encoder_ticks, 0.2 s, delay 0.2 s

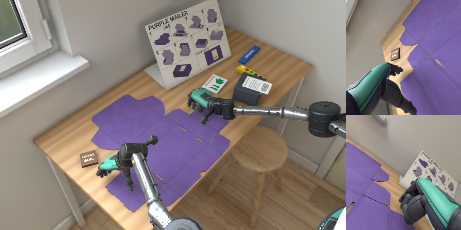R joints 73 35 -80 54 -1 -26 86, 783 -295 28, 52 -7 -85, 85 -11 52, 0, tips 21 44 80, 17 48 125, 6 44 75, -10 40 66, -22 39 59. L joints 86 12 -80 39 52 -63 32, 723 158 38, -14 18 -97, -99 -4 14, 96, tips 15 12 123, 21 -106 124, 4 -106 125, -12 -107 122, -28 -104 102. Torso joints 204. Base. Camera 176 485 1014, 46 -51 -73, -74 -67 0
2880,2444,1132,2666,2034,1751,3026,0,21,44,80,17,48,125,6,44,75,-10,40,66,-22,39,59,3022,2189,1133,2497,2639,1332,2414,96,15,12,123,21,-106,124,4,-106,125,-12,-107,122,-28,-104,102,204,0,0,2048

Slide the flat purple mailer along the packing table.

2872,2438,1136,2657,2017,1755,3039,0,21,44,80,17,48,125,6,44,75,-10,40,66,-22,39,59,3015,2188,1132,2496,2635,1339,2418,96,15,12,123,21,-106,124,4,-106,125,-12,-107,122,-28,-104,102,203,0,0,2048
